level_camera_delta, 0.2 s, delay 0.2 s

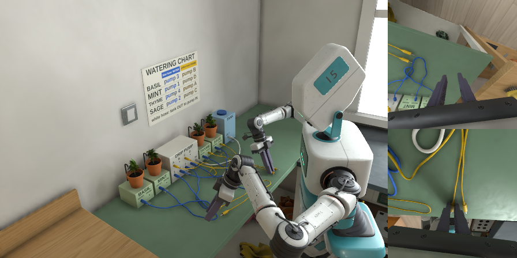R 336 940 1381, 28 92 -29, 72 0 70, 11. L 8 820 939, -46 88 8, -19 -1 -98, 31. Base. Camera 955, -3 44 90, 100 6 0

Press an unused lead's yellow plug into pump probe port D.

R499491500500502500489 L500500500
